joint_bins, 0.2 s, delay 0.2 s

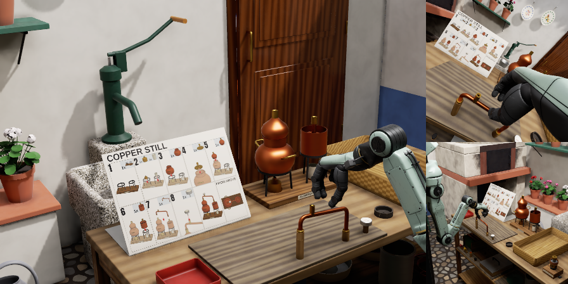R joints -58 2 142 -1 -96 9, 300 392 1010, 2 20 -98, 64 75 17, 28, tips 19 32 148, 31 79 150, 8 79 150, -13 49 80. Torso joints 653. Base. Camera -1153 192 1706, 88 32 -34, 33 -94 -3

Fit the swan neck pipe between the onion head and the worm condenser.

129 123 125 129 136 128 61 128 128 128 128 128 128 128 128 128 128 128 128 128 128 128 128
